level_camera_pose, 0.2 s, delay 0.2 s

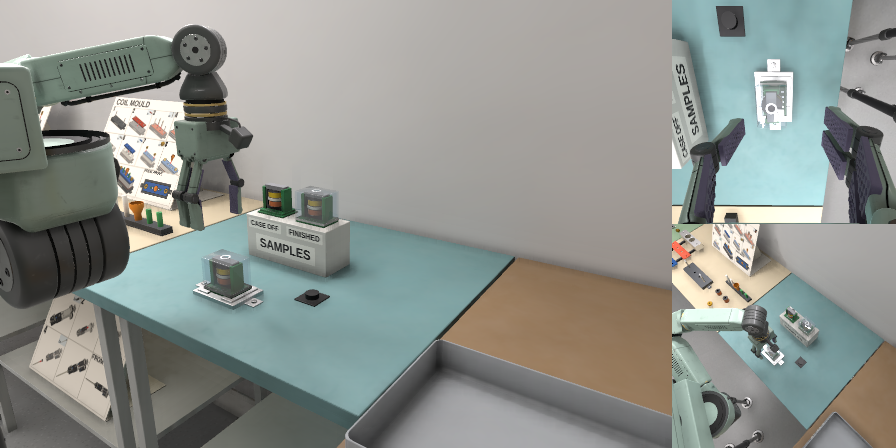R -195 242 771, 0 100 0, -58 0 -81, 80. Base. Camera 397, 0 32 95, 100 0 0
R451560443500600500442500419080 B500500500

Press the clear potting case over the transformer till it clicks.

done
